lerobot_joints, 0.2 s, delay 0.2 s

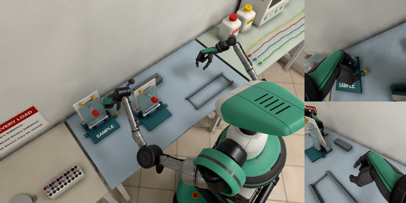R joints 21 44 22 108 83 -92 12, 472 -325 135, -11 57 -82, 98 19 0, 14, tips 15 26 124, 15 68 125, 6 43 75, -10 40 67, -21 39 60. L joints 77 20 -47 64 30 -86 35, 699 190 79, -11 8 -99, -98 -19 9, 15, tips 15 -25 125, 15 -67 125, 6 -43 75, -10 -40 66, -21 -39 60. Torso joints 199. Base. Camera 79 531 1201, 36 -38 -85, -76 -65 -3
{"right_j1.pos": 20.7, "right_j2.pos": 44.1, "right_j3.pos": 21.8, "right_j4.pos": 108.0, "right_j5.pos": 82.8, "right_j6.pos": -91.9, "right_j7.pos": 11.9, "right_grip.pos": 15, "right_thumb_x.pos": 15.2, "right_thumb_y.pos": 26.2, "right_thumb_z.pos": 124.1, "right_index_x.pos": 15.2, "right_index_y.pos": 67.5, "right_index_z.pos": 125.1, "right_middle_x.pos": 6.2, "right_middle_y.pos": 43.4, "right_middle_z.pos": 74.7, "right_ring_x.pos": -9.9, "right_ring_y.pos": 40.4, "right_ring_z.pos": 66.5, "right_little_x.pos": -21.3, "right_little_y.pos": 39.1, "right_little_z.pos": 59.8, "left_j1.pos": 76.6, "left_j2.pos": 20.4, "left_j3.pos": -46.7, "left_j4.pos": 64.4, "left_j5.pos": 29.6, "left_j6.pos": -86.2, "left_j7.pos": 35.2, "left_grip.pos": 15, "left_thumb_x.pos": 15.1, "left_thumb_y.pos": -25.5, "left_thumb_z.pos": 124.6, "left_index_x.pos": 15.1, "left_index_y.pos": -67.2, "left_index_z.pos": 125.1, "left_middle_x.pos": 6.2, "left_middle_y.pos": -43.3, "left_middle_z.pos": 74.6, "left_ring_x.pos": -10.0, "left_ring_y.pos": -40.3, "left_ring_z.pos": 66.3, "left_little_x.pos": -21.3, "left_little_y.pos": -39.4, "left_little_z.pos": 59.8, "t1.pos": 199.3, "forward.pos": 0.0, "left.pos": 0.0, "turn_left.pos": 0.0}

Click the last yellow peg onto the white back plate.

{"right_j1.pos": 20.6, "right_j2.pos": 44.0, "right_j3.pos": 21.8, "right_j4.pos": 107.9, "right_j5.pos": 82.7, "right_j6.pos": -91.8, "right_j7.pos": 11.8, "right_grip.pos": 15, "right_thumb_x.pos": 15.3, "right_thumb_y.pos": 25.9, "right_thumb_z.pos": 124.1, "right_index_x.pos": 14.9, "right_index_y.pos": 67.9, "right_index_z.pos": 125.1, "right_middle_x.pos": 6.1, "right_middle_y.pos": 43.4, "right_middle_z.pos": 74.8, "right_ring_x.pos": -9.9, "right_ring_y.pos": 40.4, "right_ring_z.pos": 66.6, "right_little_x.pos": -21.1, "right_little_y.pos": 39.1, "right_little_z.pos": 59.9, "left_j1.pos": 75.9, "left_j2.pos": 21.5, "left_j3.pos": -48.0, "left_j4.pos": 65.4, "left_j5.pos": 30.2, "left_j6.pos": -84.4, "left_j7.pos": 35.4, "left_grip.pos": 15, "left_thumb_x.pos": 15.3, "left_thumb_y.pos": -25.4, "left_thumb_z.pos": 124.4, "left_index_x.pos": 14.8, "left_index_y.pos": -67.6, "left_index_z.pos": 125.1, "left_middle_x.pos": 6.1, "left_middle_y.pos": -43.2, "left_middle_z.pos": 74.7, "left_ring_x.pos": -10.1, "left_ring_y.pos": -40.2, "left_ring_z.pos": 66.7, "left_little_x.pos": -20.5, "left_little_y.pos": -39.3, "left_little_z.pos": 59.3, "t1.pos": 200.1, "forward.pos": -0.2, "left.pos": 0.0, "turn_left.pos": 0.0}
